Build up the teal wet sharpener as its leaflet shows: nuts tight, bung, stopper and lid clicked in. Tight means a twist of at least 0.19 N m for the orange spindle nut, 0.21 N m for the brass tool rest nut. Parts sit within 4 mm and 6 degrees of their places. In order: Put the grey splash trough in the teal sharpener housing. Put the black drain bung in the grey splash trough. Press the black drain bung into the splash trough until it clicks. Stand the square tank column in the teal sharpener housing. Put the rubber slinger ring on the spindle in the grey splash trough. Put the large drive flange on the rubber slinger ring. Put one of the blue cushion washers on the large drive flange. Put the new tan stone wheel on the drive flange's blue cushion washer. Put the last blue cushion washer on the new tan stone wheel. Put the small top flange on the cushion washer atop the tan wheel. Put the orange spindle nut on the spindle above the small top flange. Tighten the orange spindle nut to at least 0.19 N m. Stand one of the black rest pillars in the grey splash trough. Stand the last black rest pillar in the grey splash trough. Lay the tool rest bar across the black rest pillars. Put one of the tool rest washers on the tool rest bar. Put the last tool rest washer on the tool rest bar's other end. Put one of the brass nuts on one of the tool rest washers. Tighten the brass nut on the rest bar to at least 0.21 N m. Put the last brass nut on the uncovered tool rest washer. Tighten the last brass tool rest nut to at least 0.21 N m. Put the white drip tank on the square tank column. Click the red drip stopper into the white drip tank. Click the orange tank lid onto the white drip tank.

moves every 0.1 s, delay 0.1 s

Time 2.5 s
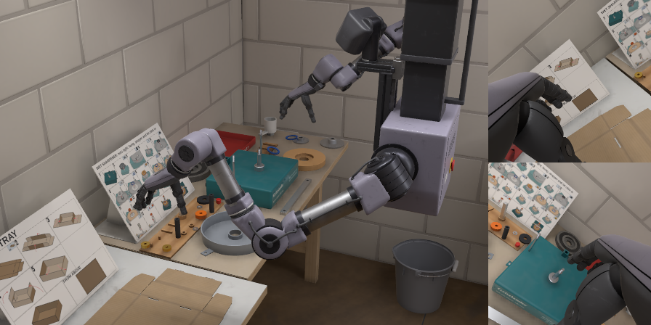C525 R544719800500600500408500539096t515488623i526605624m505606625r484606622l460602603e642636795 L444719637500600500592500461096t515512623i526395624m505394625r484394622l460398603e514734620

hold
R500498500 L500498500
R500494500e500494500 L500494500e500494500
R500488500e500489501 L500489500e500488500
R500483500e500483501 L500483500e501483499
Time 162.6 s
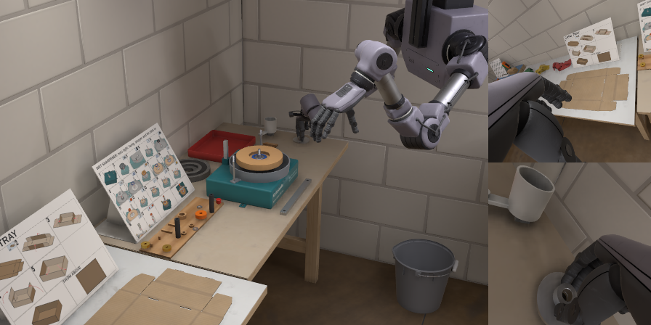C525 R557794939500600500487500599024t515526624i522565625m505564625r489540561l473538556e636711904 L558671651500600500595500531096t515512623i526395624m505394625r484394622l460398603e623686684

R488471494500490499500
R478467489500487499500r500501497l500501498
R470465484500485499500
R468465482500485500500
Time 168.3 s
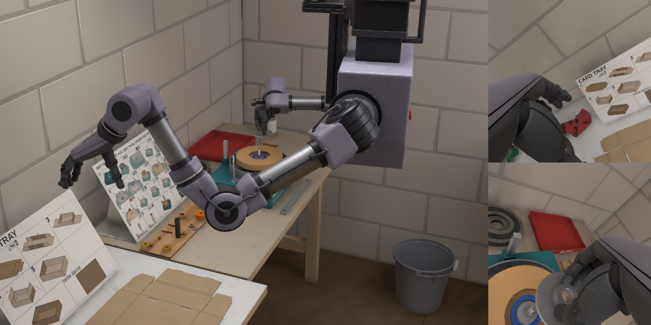C525 R512741827500600500468500595024t514525624i522564625m505564625r488543556l472540551e599696777 L415671580500600500597500478096t515512623i526395624m505394625r484394622l460398603e487686576

hold
R497508496
R494516493
R493522492
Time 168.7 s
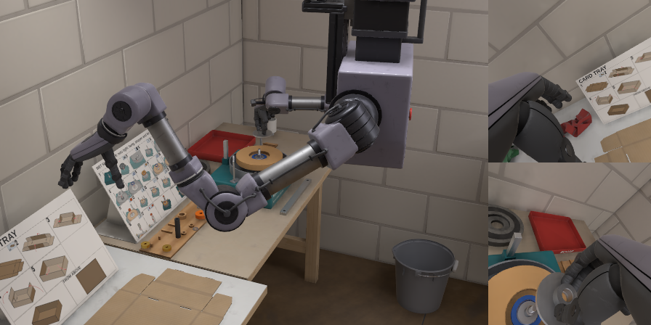C525 R511744825500600500468500595024t514525624i522564625m505564625r488543556l472540551e597700774 L415671580500600500598500478096t515512623i526395624m505394625r484394622l460398603e487686575

R494522494
R496520496
R499514499
R500507500
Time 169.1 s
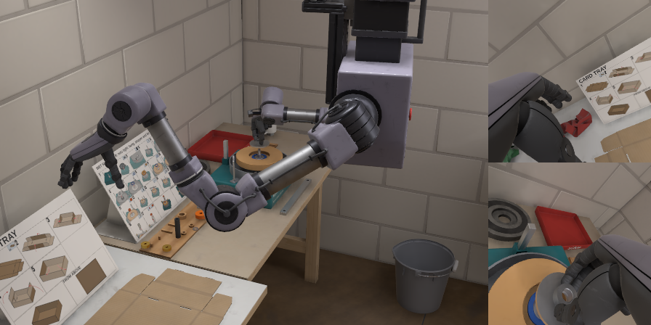C525 R509752823500600500468500595024t514525624i522564625m505564625r488543556l472540551e593708768 L415671580500600500598500478096t515512623i526395624m505394625r484394622l460398603e487686575

hold
R500500500
hold
hold
hold
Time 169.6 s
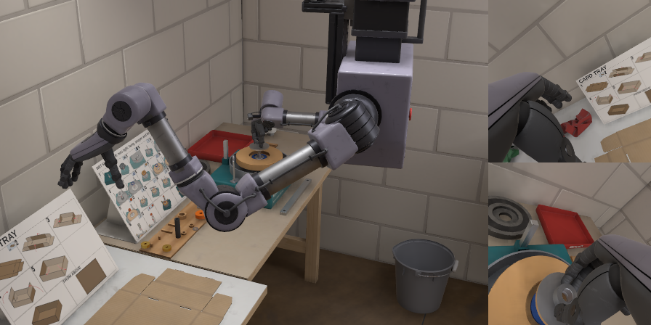C525 R509753824500600500468500595024t514525624i522564625m505564625r488543556l472540551e593708767 L415671580500600500598500478096t515512623i526395624m505394625r484394622l460398603e487686575

R500504501
R499507501
R499508500
R499507500
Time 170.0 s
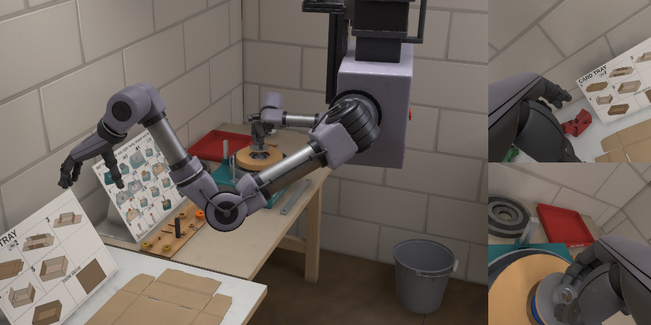C525 R509755824500600500468500595024t514525624i522564625m505564625r488543556l472540551e592709766 L415671580500600500598500478096t515512623i526395624m505394625r484394622l460398603e487686575

R500508500
R500509500
R500512500
R500515500
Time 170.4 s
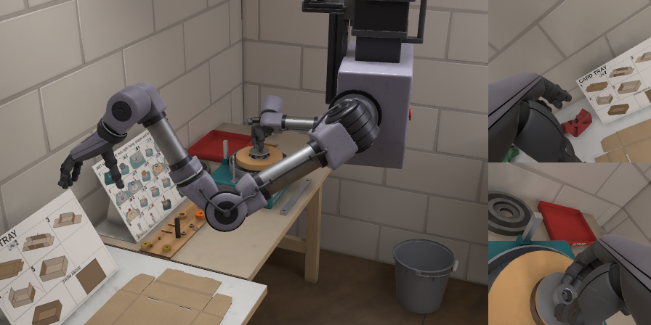C525 R509761824500600500468500595024t514525624i522564625m505564625r488543556l472540551e591711764 L415671580500600500598500478096t515512623i526395624m505394625r484394622l460398603e487686575

R500513500
R500509500
R500504500
hold
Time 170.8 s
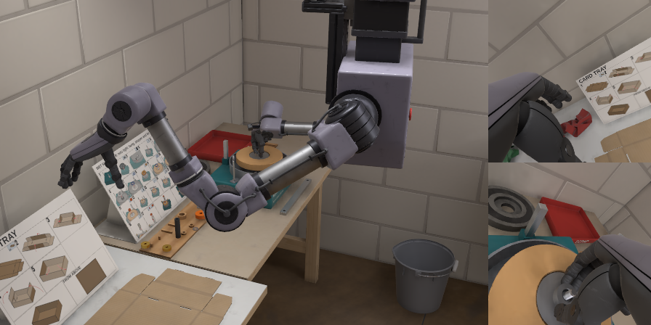C525 R509764824500600500468500595025t514524625i522564625m505564625r488543556l472540551e590713762 L415671580500600500598500478096t515512623i526395624m505394625r484394622l460398603e487686575

hold
Rt501508499i500496499m500497499
Rt499500500i500499500m500499500
R500501500t500499500i500501500m500501500
hold
Rt500500499i500501500m500501500
Rt500499500i500502500m500502500
Rt500495500i501506500m500506500
Rt501491500i501511500m500512500r500498505l500499504
Rt501487500i501514500m500513500r500499505l501497505
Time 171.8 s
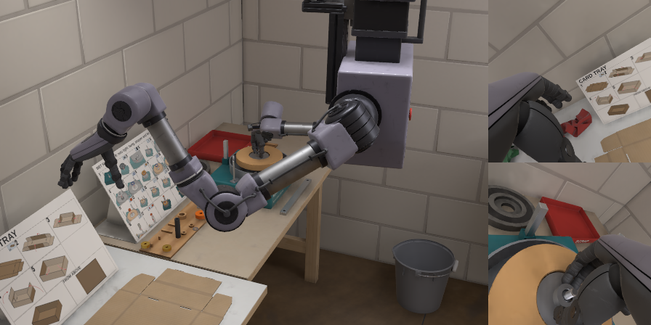C525 R509764824500600500468500595036t514520624i523571625m505571625r488542556l472540551e590713762 L415671580500600500598500478096t515512623i526395624m505394625r484394622l460398603e487686575

Rt501485500i501513500m500511500r500500507l501498506
Rt501488500i501510500m500508500r500499506l500499505
Rt500493500i500505500m500506500
Rr500499503l500500502
